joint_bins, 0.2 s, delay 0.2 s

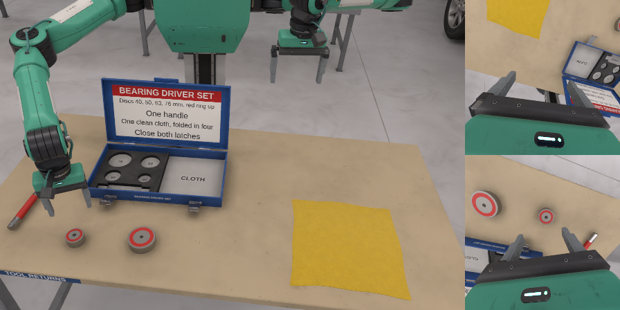R joints 80 35 -91 58 -93 81 5, 748 -330 127, -1 1 -100, 32 -95 -1, 80. L joints 111 50 -94 106 106 -98 56, 546 253 395, 0 0 -100, 0 -100 0, 110. Torso joints 696. Base. Camera 1423 41 876, -76 5 -65, 3 100 3

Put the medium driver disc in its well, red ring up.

125 126 128 123 128 125 127 186 128 128 128 128 128 128 128 255 128 128 128 128
